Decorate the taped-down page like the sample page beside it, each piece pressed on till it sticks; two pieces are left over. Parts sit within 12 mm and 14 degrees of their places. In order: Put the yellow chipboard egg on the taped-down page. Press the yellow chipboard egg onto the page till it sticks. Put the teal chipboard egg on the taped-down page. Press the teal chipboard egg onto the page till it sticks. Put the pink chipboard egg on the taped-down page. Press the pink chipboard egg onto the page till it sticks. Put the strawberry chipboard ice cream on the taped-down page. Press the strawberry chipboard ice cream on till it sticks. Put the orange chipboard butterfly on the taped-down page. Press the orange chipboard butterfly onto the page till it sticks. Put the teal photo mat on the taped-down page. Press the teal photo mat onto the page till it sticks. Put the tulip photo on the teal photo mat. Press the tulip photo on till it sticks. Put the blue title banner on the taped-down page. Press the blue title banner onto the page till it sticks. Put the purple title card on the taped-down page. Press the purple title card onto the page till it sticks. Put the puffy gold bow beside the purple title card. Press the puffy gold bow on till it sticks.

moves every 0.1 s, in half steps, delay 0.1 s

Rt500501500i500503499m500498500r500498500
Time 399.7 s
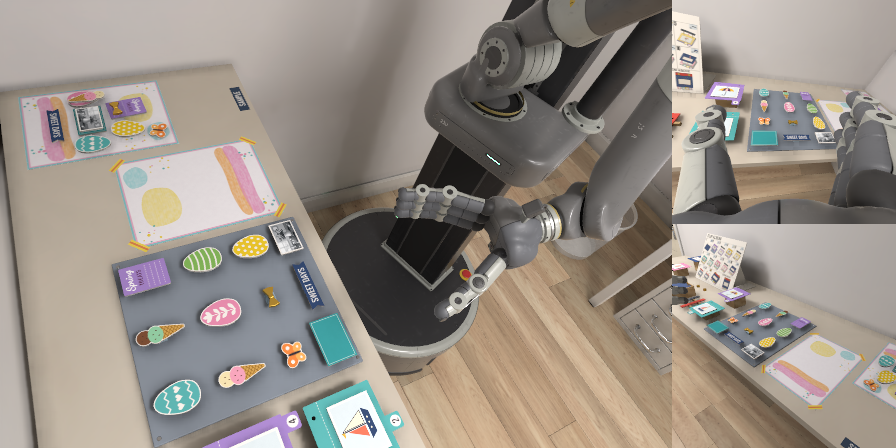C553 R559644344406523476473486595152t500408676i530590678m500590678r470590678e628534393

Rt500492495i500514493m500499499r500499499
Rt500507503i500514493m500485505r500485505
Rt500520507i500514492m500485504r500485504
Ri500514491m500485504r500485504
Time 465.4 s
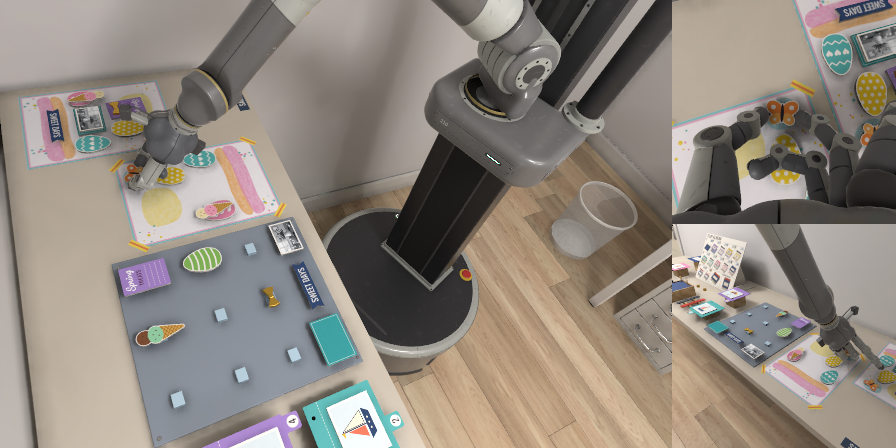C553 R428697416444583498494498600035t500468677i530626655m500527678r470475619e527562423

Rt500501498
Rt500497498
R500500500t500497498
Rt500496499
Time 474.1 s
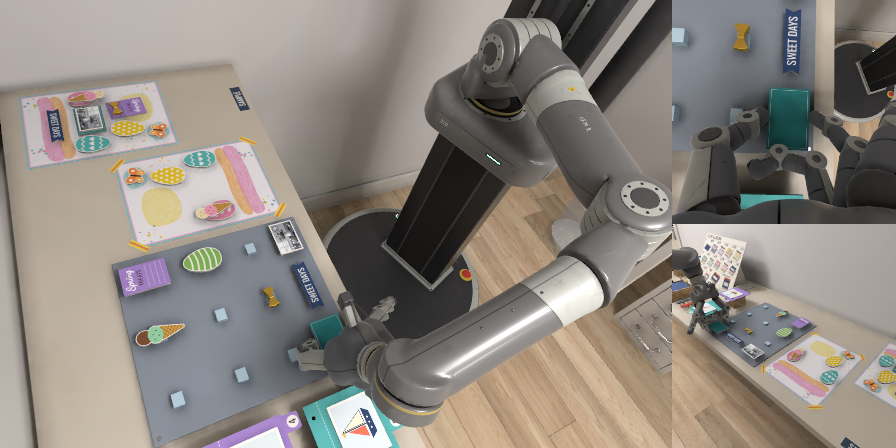C553 R530696328478584550591499541054t500467676i530626655m500544678r470475619e624615347

Rt500504500
hold
Rt500505499
R500500500
R500494500t500505498
R500486500t500504498
R499474502t500503498
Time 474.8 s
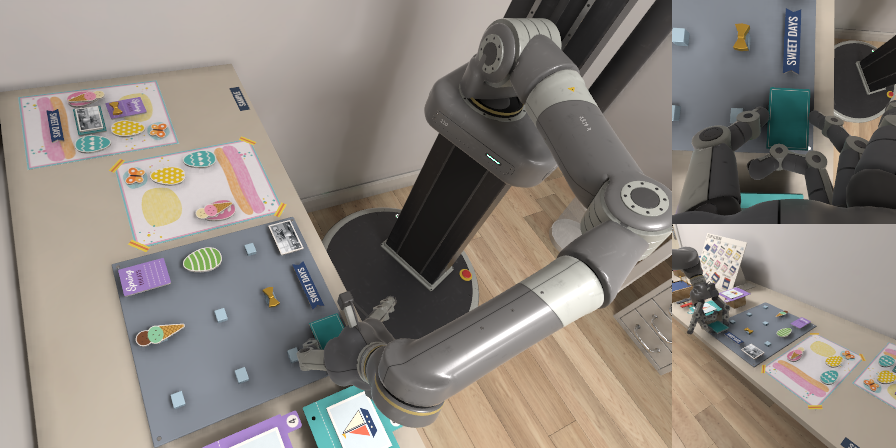C553 R530695328478584551591498541054t500468676i530626655m500545678r470475619e624614347

R499468502
R500478500
R500492500
hold
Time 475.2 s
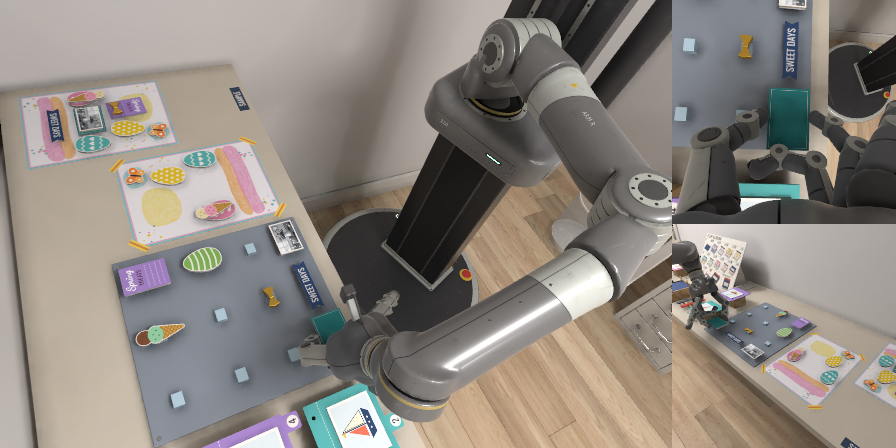C553 R530690328479584550591498542054t500467675i530626655m500544678r470475619e624611347

hold
R487482516
R472464534
R454468557
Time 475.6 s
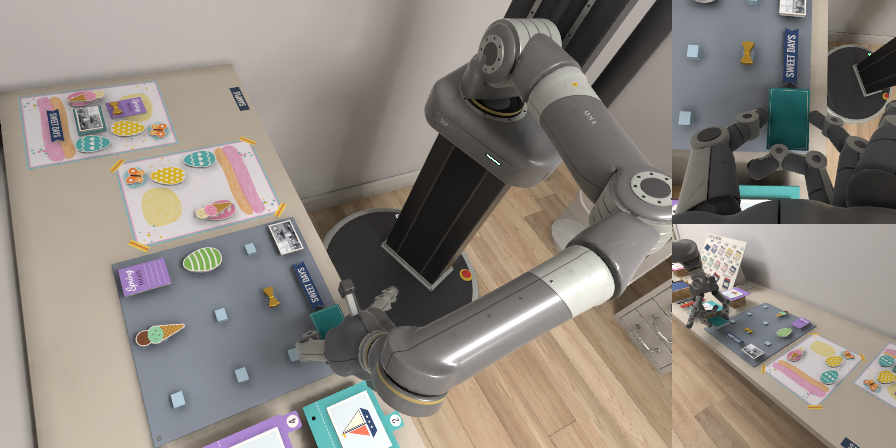C553 R527686331478584550591498542054t500467675i530626655m500544678r470475619e624608347

R440484576
R436496582
R435498584
R433500583
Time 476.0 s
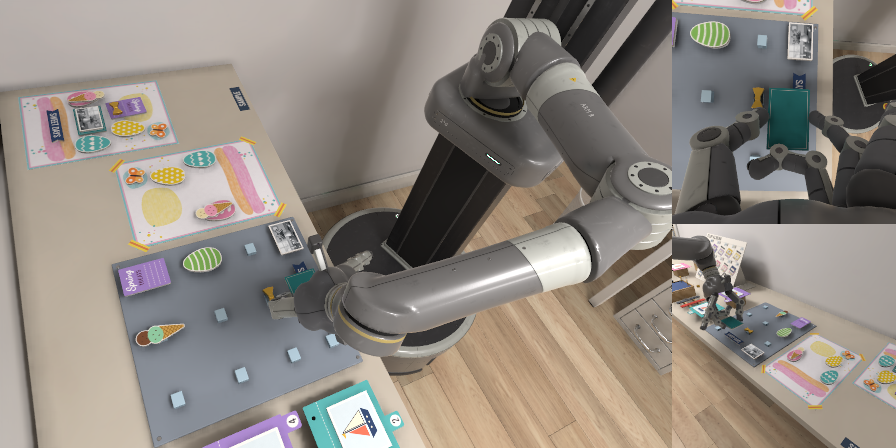C553 R513684349479584550591498541054t500467675i530626655m500544678r470475619e618606347

R434500582
R436500582
R436498582
R433498583
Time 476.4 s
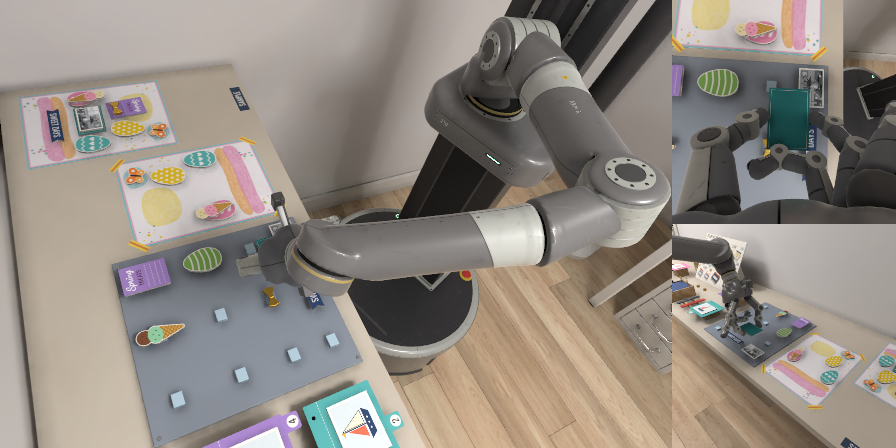C553 R498684367479584551591498541054t500467675i530626655m500544678r470475619e608604346

R433500583
R436500582
R436500582
R436500582
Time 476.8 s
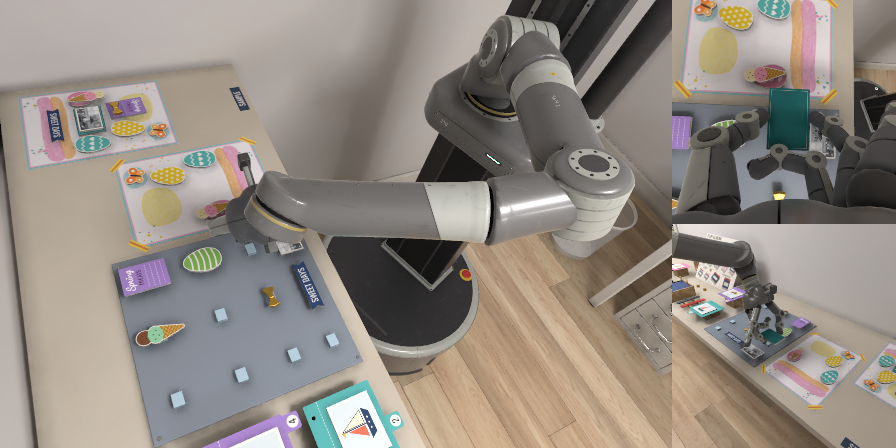C553 R484684385479584551591498541054t500467675i530626655m500544678r470475619e594603347

R433500583
R433498583
R436500580
R444514573
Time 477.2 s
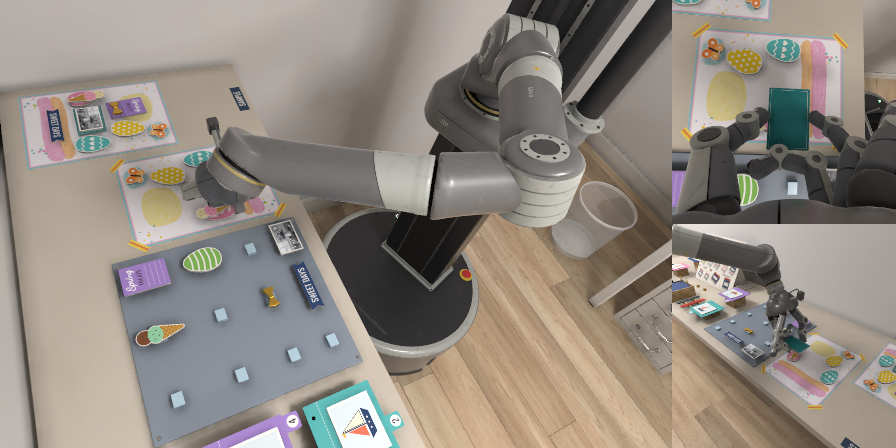C553 R469685404479584551591498541054t500467675i530626655m500544678r470475619e577603351

R453530559
R471544536
R489550513
R498540499
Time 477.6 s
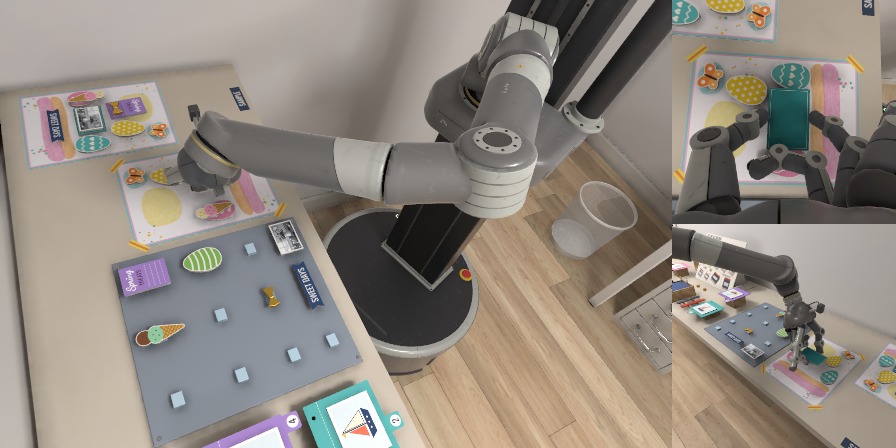C553 R462693413479584551591498541054t500467675i530626655m500544678r470475619e568608353

R501530498
R502516501
hold
hold
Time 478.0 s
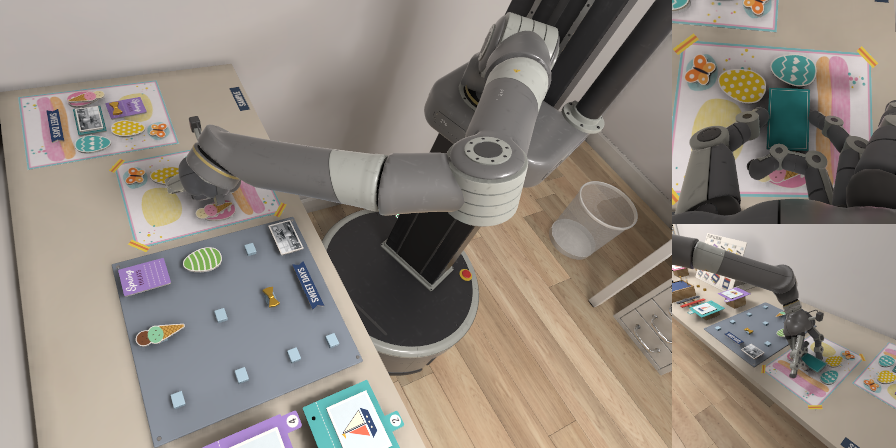C553 R462697413479584551591498541054t500467675i530626655m500544678r470475619e568610353

hold
Rt500500501m500507500
hold
Rt500501502m500507500
Rt500501501m500506500
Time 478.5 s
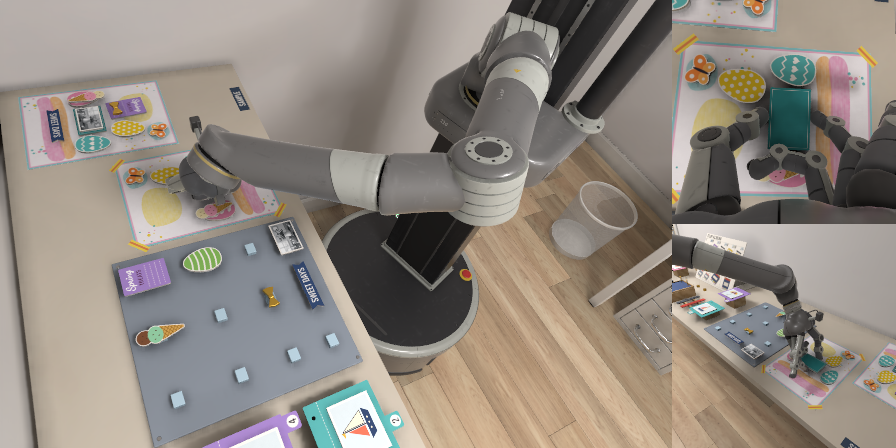C553 R462697413479584551591498541060t500467676i530626655m500550678r470475619e568610353

Rm500503500
Rt500500499m500501500
hold
Rm500499500
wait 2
R506482502502500494500
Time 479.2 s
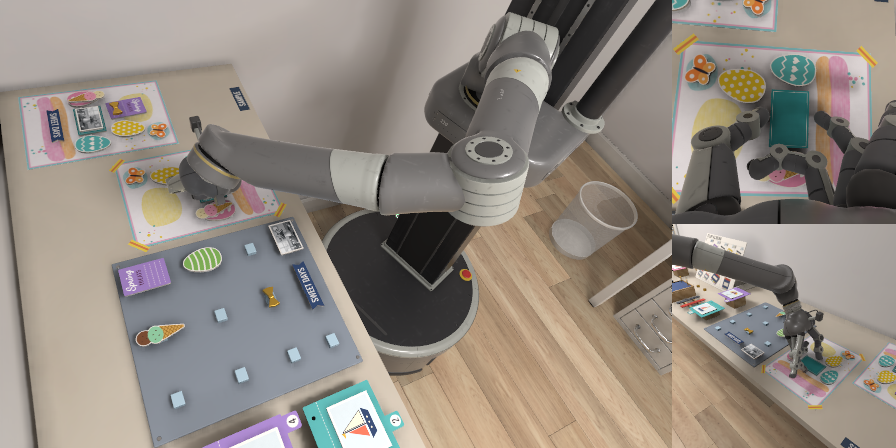C553 R462697413479584551591498541062t500467676i530626655m500553678r470475619e568610353

R515468506505500487500
R528472511507500483500
R537488515509500482500
R534504513508500484500
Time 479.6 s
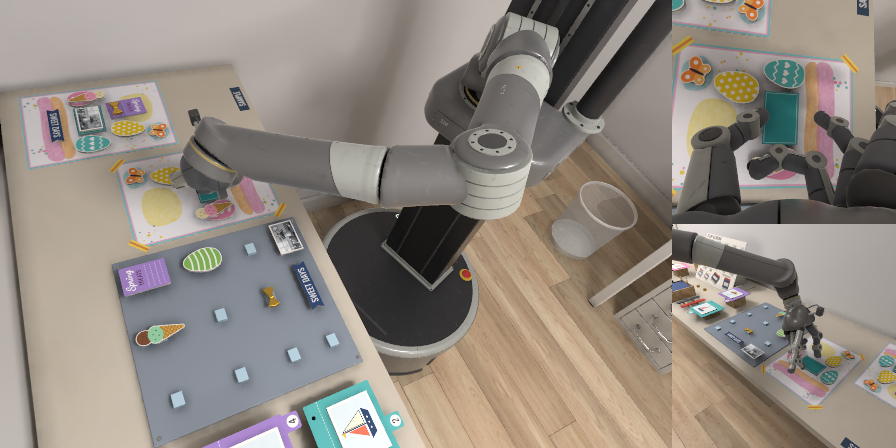C553 R467692414486583554590488541062t500467676i530626655m500553678r470475619e568606354

R524514509505500487500
R513520505504500491500
R504518501
R500512500
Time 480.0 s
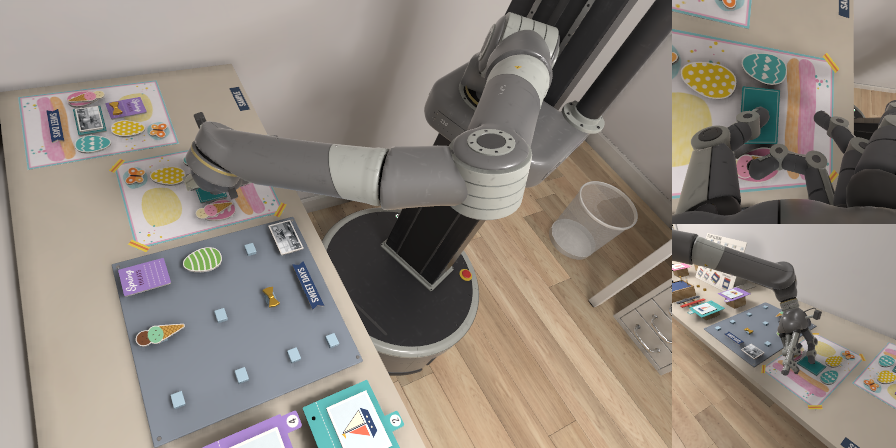C553 R471695416493582557589479541061t500468675i530626655m500553678r470475619e567608354

Rt500498501
Rt500497502
Rt500496502
Rm500490500
Rt500495502
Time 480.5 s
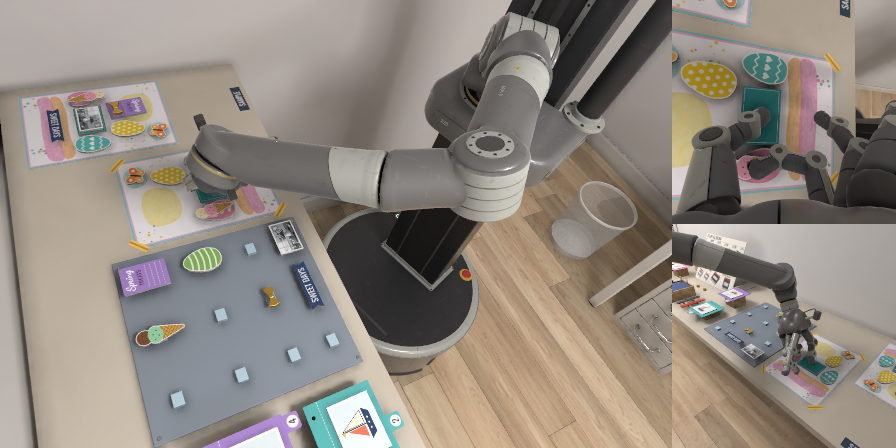C553 R471695416492582557589480541060t500469675i530626655m500552678r470475619e567608354

Rt500494502
Rt500493502
Rt500492502
Rt500492502
Rt500491502
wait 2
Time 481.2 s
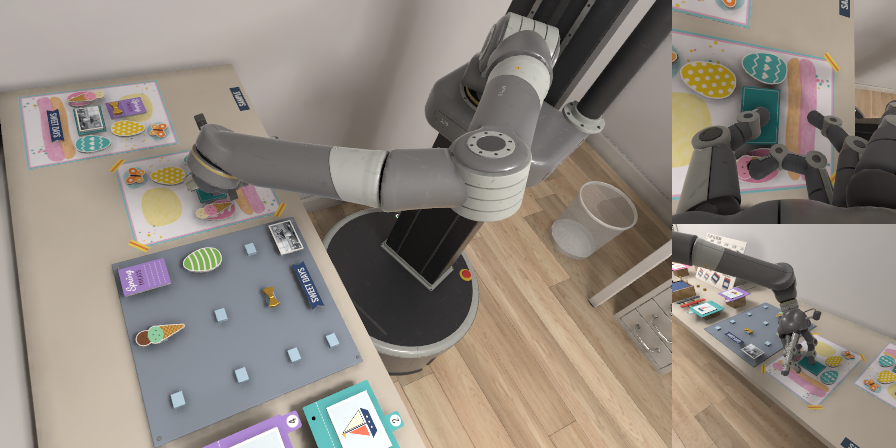C553 R471695416492582557589480541052t500468676i530626655m500543678r470475619e568608354

hold
R503482499500500500500t500491501
R507454494
R525438475497500503500t500499500
R547444452495502507500t500505499
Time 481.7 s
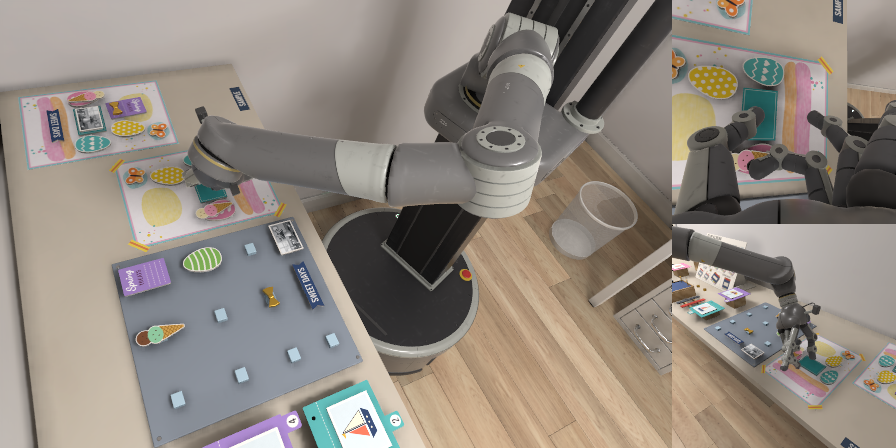C553 R474687414491582556589482541060t500460677i530626655m500543678r470475619e572602352

R564466435495502509500t500506499
R571490427497502507500t500505499
R571500427497502507500t500503500
R571502427494500509500t500502500
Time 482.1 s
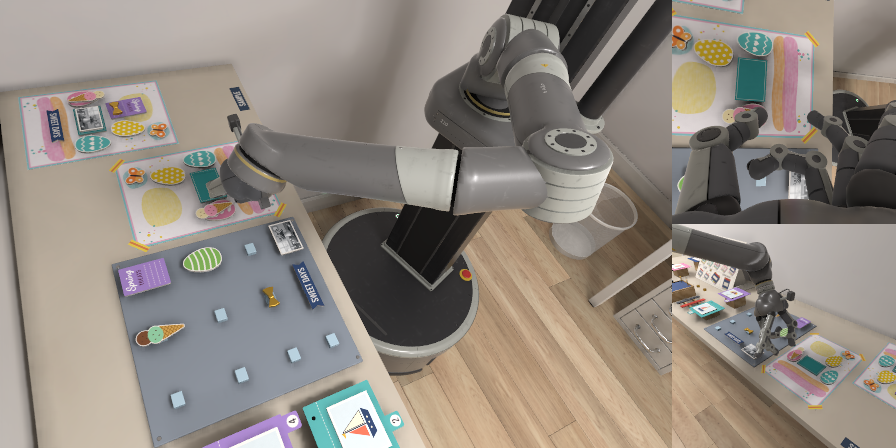C553 R489682398486584553591490541054t500466676i530626655m500543678r470475619e593599348

R571504427495500509500
R570510431495502507500
R557522443496502505500
R543530457
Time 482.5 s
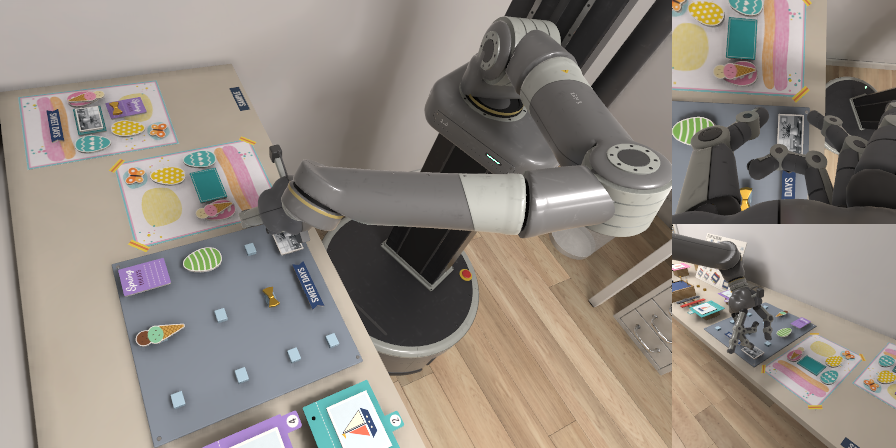C553 R503685383480584550591497541053t500467676i530626655m500543678r470475619e612601347

R522522476499500502500
hold
hold
R499498502
